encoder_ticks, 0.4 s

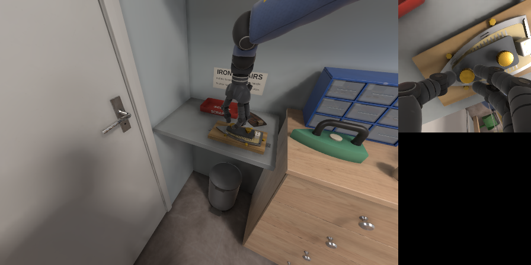R joints 137 10 -128 106 -51 37 -49, 703 31 937, -1 0 -100, -62 -78 0, 26, tips 0 -25 176, 15 23 178, -15 24 178. Torso joints 473. Base. Camera 139 22 1301, 75 23 -62, 28 -96 0
3609,2166,587,3255,1472,2473,1494,26,0,-25,176,15,23,178,-15,24,178,473,0,0,2048

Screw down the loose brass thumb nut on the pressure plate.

3655,2129,519,3266,1567,2495,984,26,0,-25,176,15,23,178,-15,24,178,473,0,0,2048
